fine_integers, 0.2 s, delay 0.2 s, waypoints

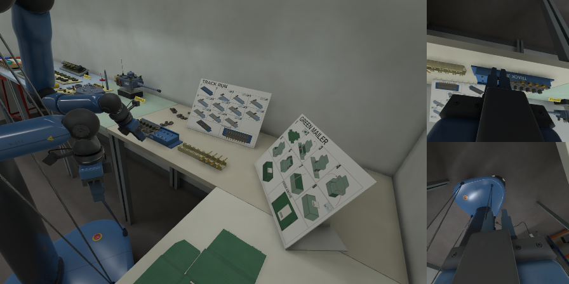R 183 -219 88, 0 0 -100, 0 -100 0, 18. L 356 123 70, 46 26 -85, -50 87 -1, 8. Base. Camera 248 -754 547, 42 76 -49, 90 -44 9
18313,-21905,8823,31401,-21,-2,1820,35559,12339,6952,-6698,25094,1815,846,0,0,0

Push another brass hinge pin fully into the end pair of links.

18352,-21859,8800,31396,-20,4,1820,30869,18191,4791,-6735,25126,1891,20,-4,-16,4
